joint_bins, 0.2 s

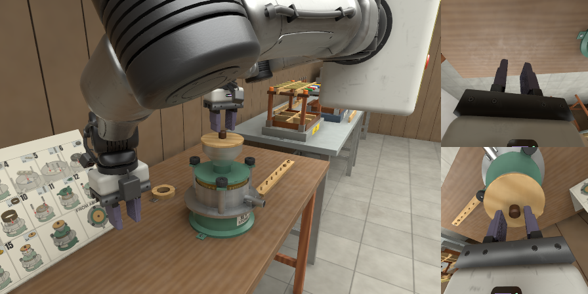R joints 73 -3 -86 105 73 -98 134, 336 139 293, 1 2 -100, 47 88 2, 35. L joints 85 87 -115 116 76 -63 18, 343 481 189, 0 0 -100, -23 -97 0, 26. Torso joints 434. Base. Camera -71 789 505, 50 -79 -34, -84 -54 1

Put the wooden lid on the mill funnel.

131 135 133 137 133 123 130 94 128 128 128 128 128 128 128 71 128 128 128 128
